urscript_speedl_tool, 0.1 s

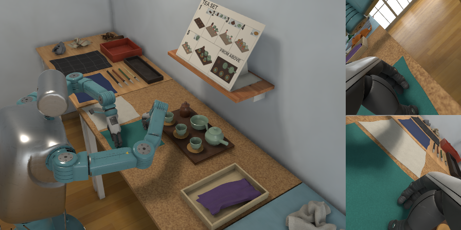R -117 1083 1355, 1 100 -1, -50 1 87, 34, tips 15 22 124, 21 71 125, 4 71 125. L -278 1083 1259, 0 100 0, -49 0 87, 34, tips 15 -22 124, 21 -71 125, 4 -71 125. Base. Camera 1098, 1 59 81, 100 -1 0

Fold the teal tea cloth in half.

speedl(in_tool([0.006, -0.006, 0.019, 0.00, 0.00, 0.00]), a=5) # right
rq_move(163) # right
set_thumb([0.000, 0.000, 0.000]) # right
set_index([0.000, 0.000, 0.000]) # right
set_middle([0.000, 0.000, 0.000]) # right
speedl(in_tool([-0.004, 0.005, 0.013, 0.00, 0.00, 0.00]), a=5) # left
rq_move(163) # left
set_thumb([0.000, 0.000, 0.000]) # left
set_index([0.000, 0.000, 0.000]) # left
set_middle([0.000, 0.000, 0.000]) # left
set_base([0.000, 0.000, 0.00])
